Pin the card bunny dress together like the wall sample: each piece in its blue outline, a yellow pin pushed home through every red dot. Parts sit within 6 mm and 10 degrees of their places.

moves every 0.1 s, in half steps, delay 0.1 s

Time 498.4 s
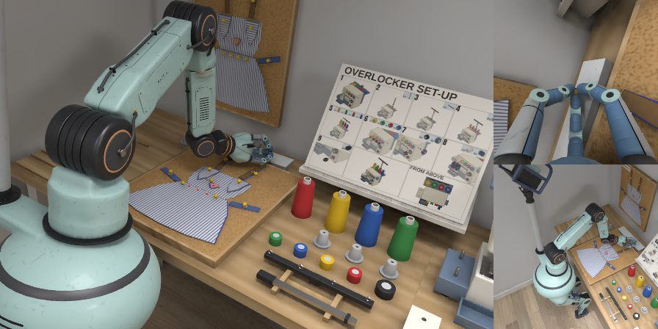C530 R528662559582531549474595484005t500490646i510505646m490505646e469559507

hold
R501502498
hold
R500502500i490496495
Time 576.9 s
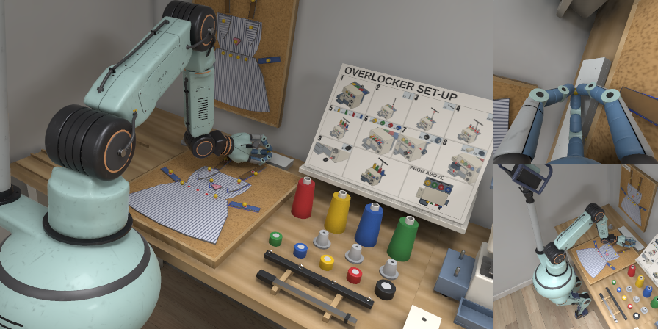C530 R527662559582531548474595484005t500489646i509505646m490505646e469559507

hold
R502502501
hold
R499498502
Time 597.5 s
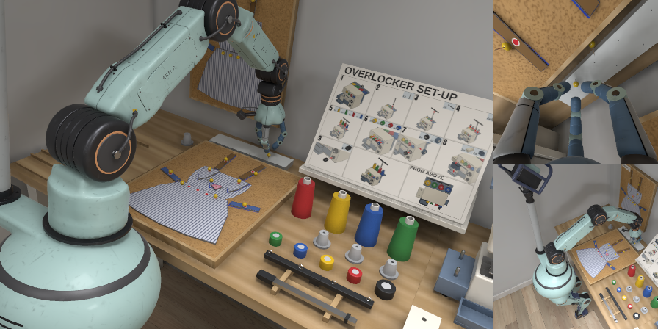C530 R528657559506600504535494593021t500482647i516509647m484509647e481552496

R503504502495526509500
R502502501497520508500
R502502501498512503500
R502500501499504502500
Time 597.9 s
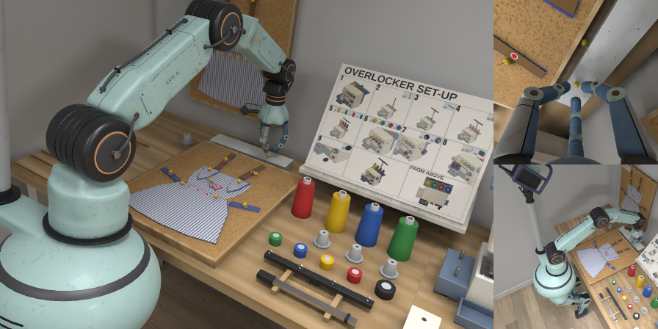C530 R529658560500600501552500586021t500482647i516509647m484509647e483555497

hold
hold
R500512500t500502500i499499500m501500500
R500524500t500501500m501499500
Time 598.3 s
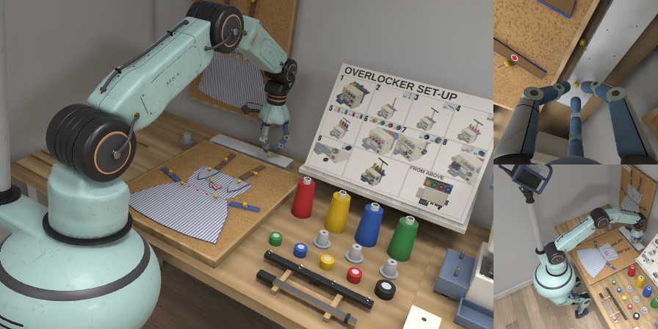C530 R529658560500600500552500585021t500482647i516509647m484509647e484556497

R500528500
R500522500
R500514500501498498500
hold
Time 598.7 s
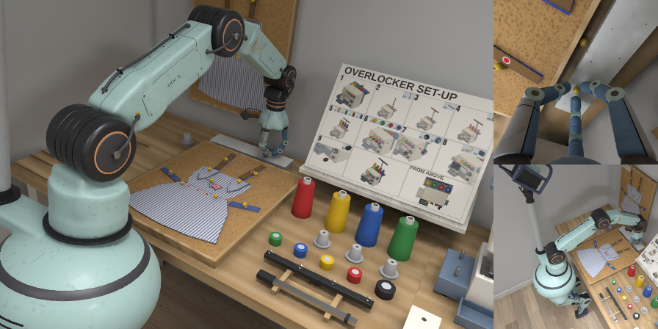C530 R529663560500600500552500585018t500483647i515508647m485509647e484559498

R500500500500500500500
hold
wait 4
Rt500506500i495498500m504498500
hold
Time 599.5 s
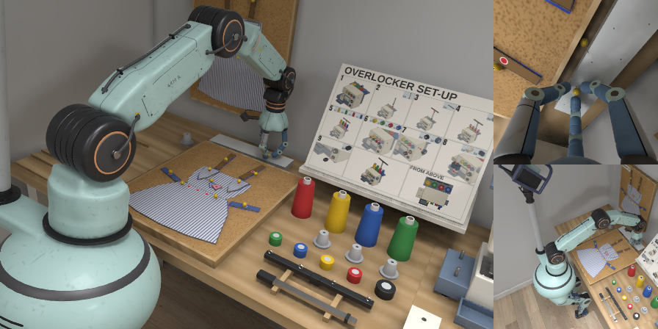C530 R529663560500600500552500586018t500483647i515508647m485508647e484559498

Rt500506500i495497500m504498500
Rt500506500i495497500m505498500
Rt500506500i495497500m504498500
Rt500502499i498499499m502499499
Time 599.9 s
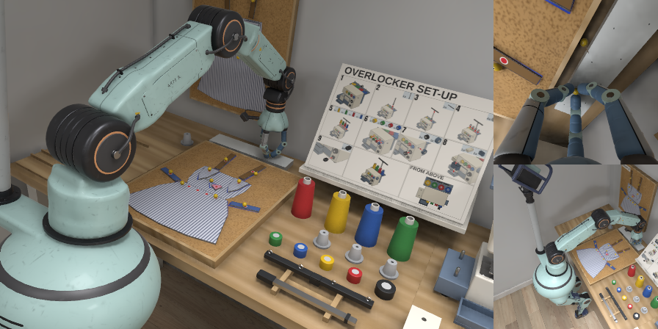C530 R529663560500600500552500586007t500490648i510506648m489507647e484559498

R499502502t500504497i493496496m506496496
Rt500506495i491495493m508495494
Rt500506496i492495494m508495495
Ri492496495m507496496
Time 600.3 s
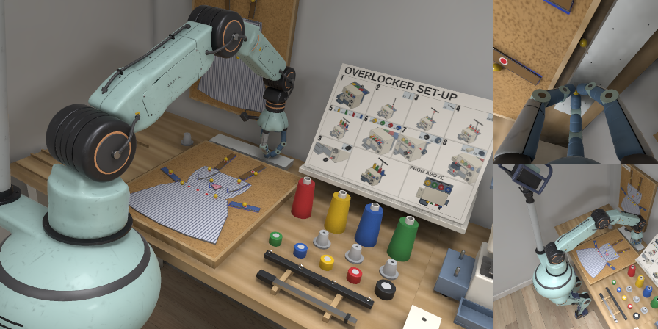C530 R529663560500600500552500586005t500490647i509505647m490506646e484559498

hold
hold
R500498500
R500494500
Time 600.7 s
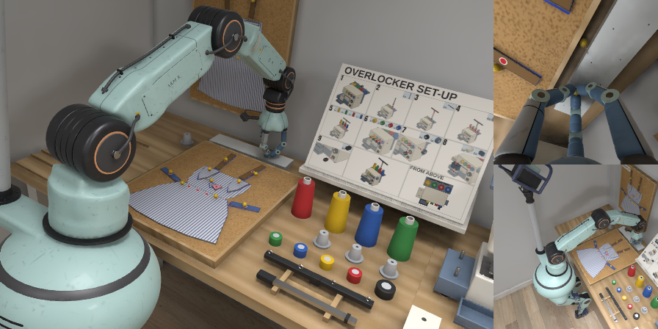C530 R529663560500600500552500586005t500490646i509505646m490506646e484559498

R500486500
R500480500
R500476500
R500476500
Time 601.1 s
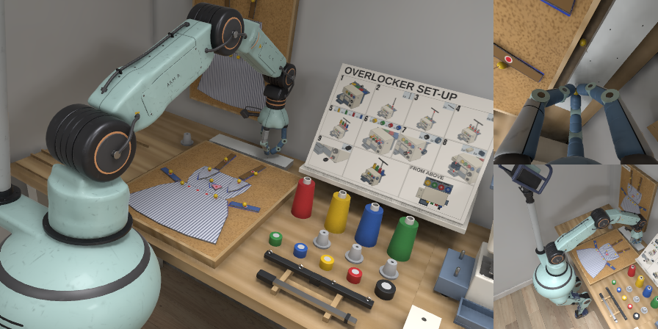C530 R529659560500600500552500586005t500490646i509505646m490506646e484557497

R502482501
R500490500
R500496500
hold
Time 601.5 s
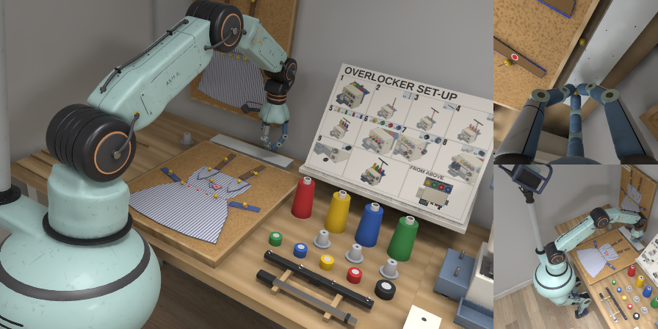C530 R529657560500600500552500586005t500490646i509505646m490506646e483555497

hold
R489488484
R474478465
R458482443500500497500
R445494427500500497500
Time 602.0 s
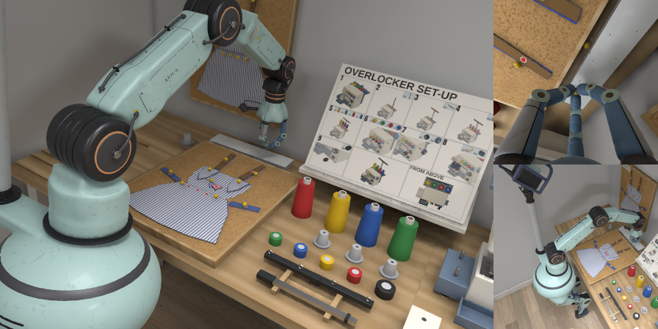C530 R525654555500600501552499586005t500490646i509505646m490506646e480546492

R440500421501500496500
R441500419
R439500418500500497500
R439502418500500497500
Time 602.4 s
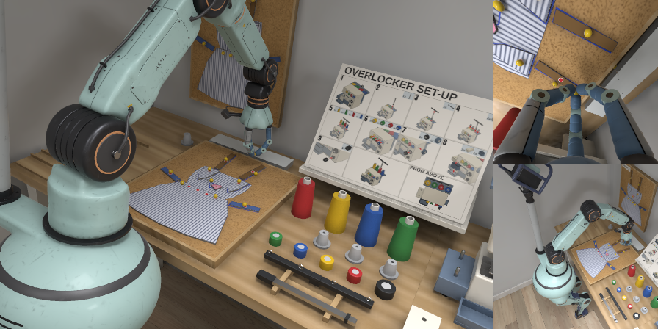C530 R513654538503600502552497586005t500490646i509505646m490506646e472531483

R438502420500500497500
R440502421500500497500
R439502418500500497500
R439500418
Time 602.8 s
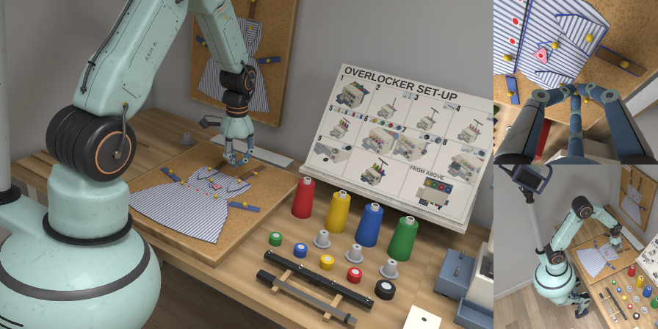C530 R499654520507600503551494586005t500490646i509505646m490506646e465521474

R440500421498500499500
R445502424498500496500
R454502439
R469500458
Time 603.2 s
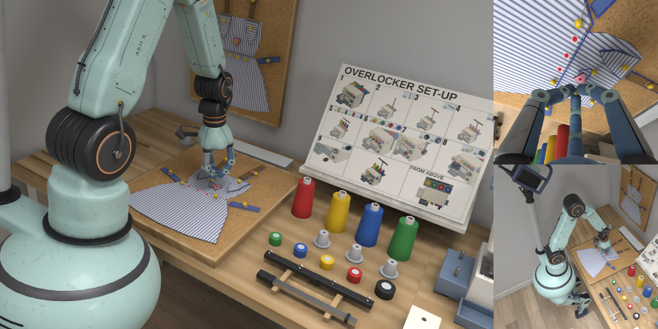C530 R487654503509600503551493586005t500490646i509505646m490506646e458515466

R486500479500500500500
R495500494
hold
hold
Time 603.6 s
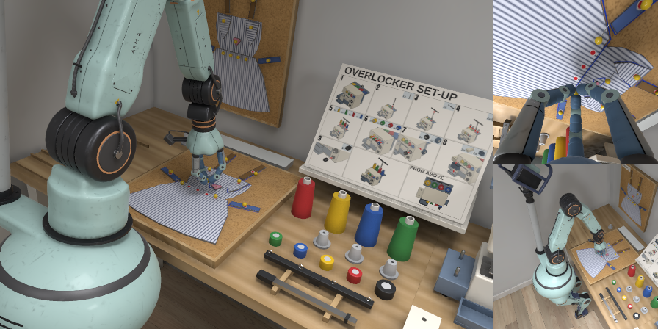C530 R484654499509600503551493586005t500490646i509505646m490506646e457514465

hold
R502510501
R502518504500502500500
R502518504
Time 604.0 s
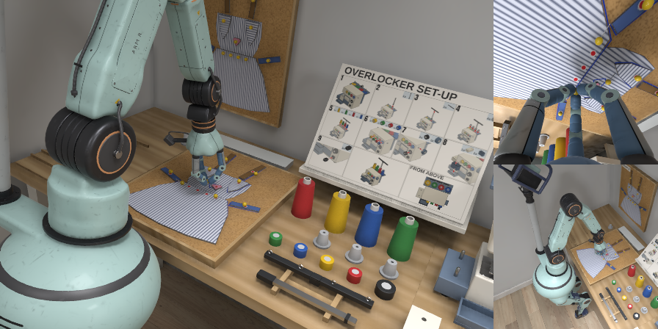C530 R484656499509600502552493585005t500490646i509505646m490506646e458515467

R500514503
R500510500
hold
R500502500
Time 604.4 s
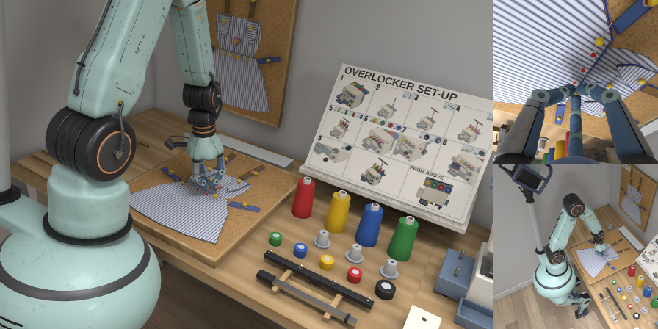C530 R484659500509600503552493585005t500490646i509505646m490506646e460516469

hold
R500500500
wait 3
R500502500
hold
hold
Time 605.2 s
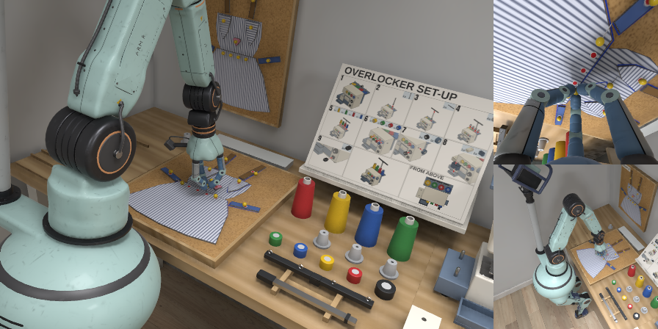C530 R484659499509600503552493585005t500490646i509505646m490506646e460517469

hold
R500502500
hold
R500500500
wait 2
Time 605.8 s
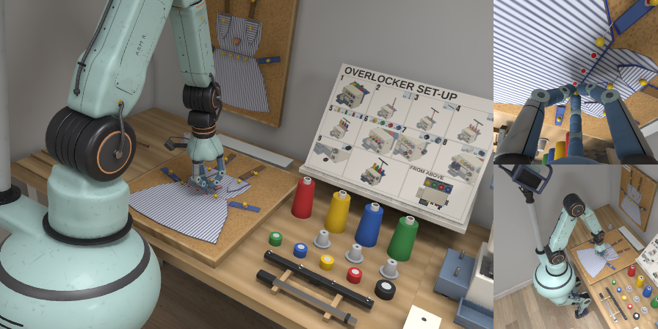C530 R484659499509600503552493585005t500491646i509505646m490506646e460517469

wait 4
Rt500512494i484493490m516491490
Rt500520488i474486480m526485480
Rt500526483i467482472m532481472
Rt500525483i468482472
Ri468483472
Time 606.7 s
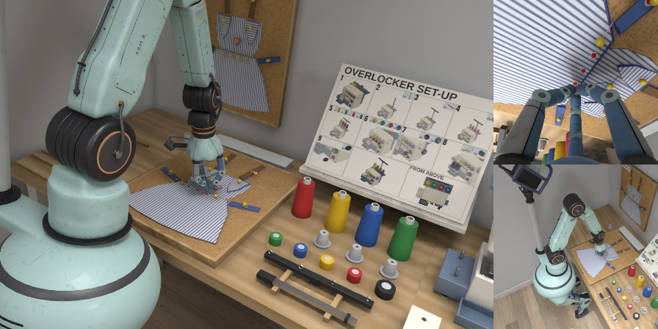C530 R484659500509600503552493585000t500495644i506504645m492504645e460517469

Ri471483473m529484474
hold
hold
R500504500499500502500t500516489i475486480m525487480
